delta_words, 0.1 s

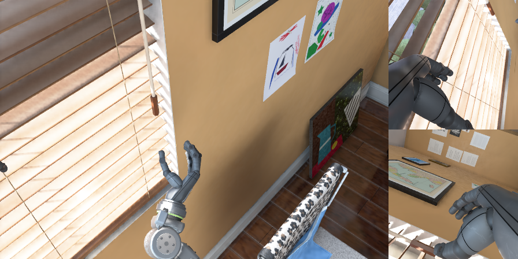R -61 687 541, -36 -44 82, 91 2 41, 48, tips 12 9 105, 18 70 106, 3 70 105, -10 70 102, -23 72 92. L -324 500 317, 0 100 0, 3 0 -100, 81, tips 13 10 103, 18 -89 104, 3 -90 105, -11 -90 102, -24 -88 86. Camera 1991, -2 75 66, 100 3 0

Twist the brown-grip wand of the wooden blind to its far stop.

R left 30 down 9 away 29 tipnear 5 cw 8 tipright 3 open 1t500500500i500500500m500499500r500500500l500501500 L right 0 tipaway 0
